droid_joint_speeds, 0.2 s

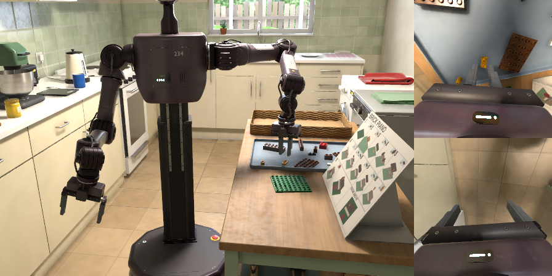R joints 17 11 -3 82 -22 -100 26, 528 -302 -16, -1 -27 -96, 8 96 -27, 110. L joints 88 117 -110 126 -71 -12 63, 220 455 55, 0 0 -100, 56 83 0, 23. Torso joints 733. Base. Camera 1653 50 623, -94 6 -33, 6 100 -2

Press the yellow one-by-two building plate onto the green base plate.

[0.00, 0.00, 0.00, 0.00, 0.00, 0.00, 0.00, 0.00, 0.00, 0.00, 0.00, 0.00, 0.00, 0.00, 0.00, 0.79, 0.000, 0.000, 0.000, 0.00]
